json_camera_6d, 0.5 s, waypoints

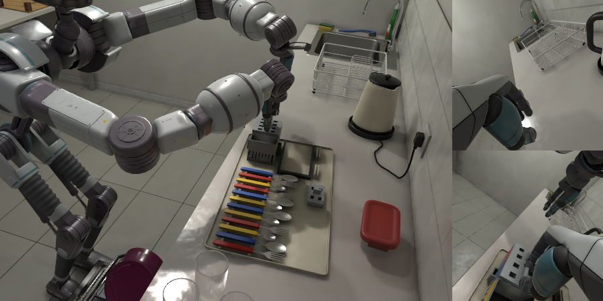R 145 -94 1374, -4 82 57, 28 -53 80, 8, tips 22 38 152, 23 77 155, 9 55 78. L 215 -267 1541, -7 83 56, -26 52 -81, 25, tips 21 -36 153, 30 -81 155, 5 -81 155. Base. Camera 1699, 7 -83 -56
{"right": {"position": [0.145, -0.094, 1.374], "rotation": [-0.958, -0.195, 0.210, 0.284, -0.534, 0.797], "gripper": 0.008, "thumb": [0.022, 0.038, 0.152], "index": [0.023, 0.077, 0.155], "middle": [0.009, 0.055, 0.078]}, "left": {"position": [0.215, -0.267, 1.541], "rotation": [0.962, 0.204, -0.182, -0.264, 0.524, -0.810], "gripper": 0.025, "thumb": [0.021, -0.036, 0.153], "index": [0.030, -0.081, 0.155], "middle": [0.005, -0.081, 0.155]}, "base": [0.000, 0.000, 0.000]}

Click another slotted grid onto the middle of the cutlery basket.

{"right": {"position": [0.146, -0.099, 1.371], "rotation": [-0.958, -0.193, 0.211, 0.283, -0.533, 0.797], "gripper": 0.000, "thumb": [0.023, 0.051, 0.150], "index": [0.025, 0.064, 0.151], "middle": [0.009, 0.055, 0.078]}, "left": {"position": [0.215, -0.267, 1.541], "rotation": [0.962, 0.203, -0.183, -0.264, 0.524, -0.809], "gripper": 0.024, "thumb": [0.021, -0.036, 0.153], "index": [0.029, -0.081, 0.155], "middle": [0.005, -0.081, 0.155]}, "base": [0.000, 0.000, 0.000]}
